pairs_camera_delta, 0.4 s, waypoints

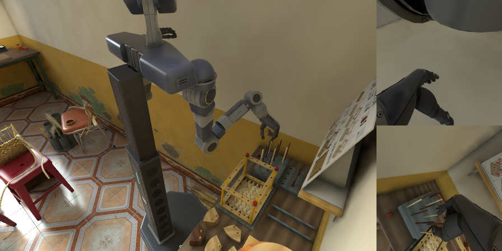R 408 63 1107, -5 88 47, 97 17 -20, 16, tips 15 25 124, 15 68 126, 6 44 74, -10 40 66, -21 39 59. L -110 -468 1224, 75 1 66, -59 44 68, 96, tips 15 12 123, 21 -106 124, 4 -106 125, -13 -107 122, -28 -104 102. Base. Camera 980, -5 -79 -62

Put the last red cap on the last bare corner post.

R: position x=+6 y=-30 z=+86 rotation rx=-8.6 ry=-7.9 rz=-6.9 grip=-1 thumb thumb_x=+0 thumb_y=+0 thumb_z=+1 index index_x=+0 index_y=+0 index_z=+0 middle middle_x=+0 middle_y=-1 middle_z=-1 little little_x=+0 little_y=+0 little_z=+0 | L: position x=-1 y=+0 z=+0 rotation rx=+0.1 ry=+0.0 rz=+0.0 | base forward=+0 left=+0 turn_left=+0.0
